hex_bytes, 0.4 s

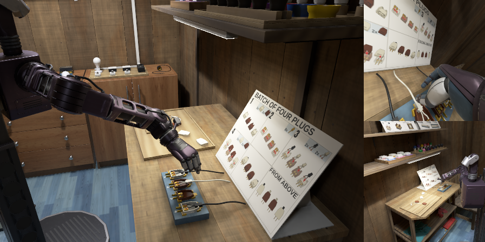R 29 511 723, 26 96 1, 69 -18 -70, 9, tips 12 24 105, 13 55 106, 6 37 62, -9 34 55, -18 33 50. Base. Camera 587, -1 42 91, 100 2 0

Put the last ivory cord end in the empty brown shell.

A945207ED80C7B92A1E3B800800800800800800800800800800800800800800800800800800
